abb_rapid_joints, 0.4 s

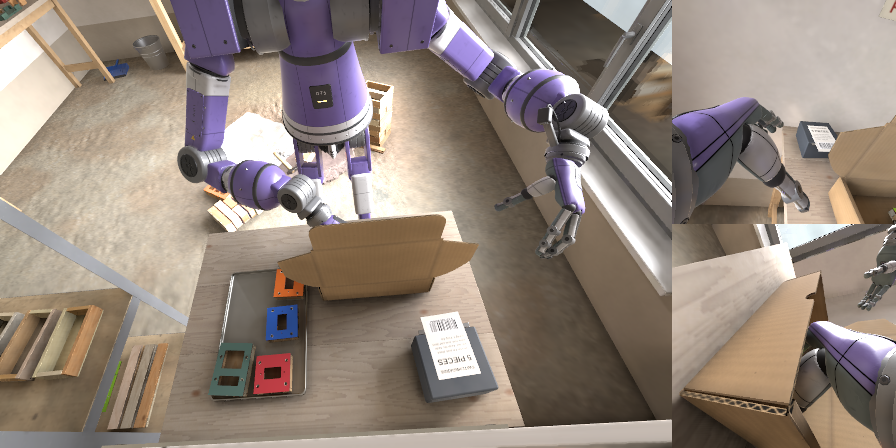R joints 37 30 -61 112 17 -45 -34, 397 33 24, 62 0 -79, 0 100 0, 78, tips 15 0 125, 24 93 126, 6 94 126, -10 41 62. L joints 1 47 28 108 83 -55 19, 435 364 191, 24 -66 -71, -96 -26 -9, 96, tips 15 12 123, 21 -106 124, 4 -106 125, -13 -107 122. Torso joints 497. Base. Camera 743 50 690, -58 -6 -81, 4 99 -10
T_ROB_R: MoveAbsJ [36.6,29.5,-61.2,112.4,17.3,-45.4,-34.2], vmax, fine, tool0;
T_ROB_R: g_MoveTo 78.2;
T_ROB_R: Set_thumb [15.1,0.1,124.7];
T_ROB_R: Set_index [23.9,92.7,125.6];
T_ROB_R: Set_middle [6.1,93.7,125.6];
T_ROB_R: Set_ring [-10.3,41.2,62.4];
T_ROB_L: MoveAbsJ [0.9,47.1,27.6,107.8,83.1,-55.5,18.5], vmax, fine, tool0;
T_ROB_L: g_MoveTo 96.0;
T_ROB_L: Set_thumb [15.1,12.0,123.1];
T_ROB_L: Set_index [21.1,-105.7,124.2];
T_ROB_L: Set_middle [4.0,-106.2,125.3];
T_ROB_L: Set_ring [-12.5,-106.8,121.6];
Set_torso [496.9];
Set_base [0.0,0.0,0.0];

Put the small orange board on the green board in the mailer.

T_ROB_R: MoveAbsJ [37.8,30.0,-60.7,115.9,18.5,-49.0,-33.5], vmax, fine, tool0;
T_ROB_R: g_MoveTo 78.3;
T_ROB_R: Set_thumb [14.8,0.2,124.7];
T_ROB_R: Set_index [23.8,93.2,125.6];
T_ROB_R: Set_middle [6.0,93.7,125.6];
T_ROB_R: Set_ring [-10.3,40.7,65.7];
Set_base [-0.1,0.0,0.0];
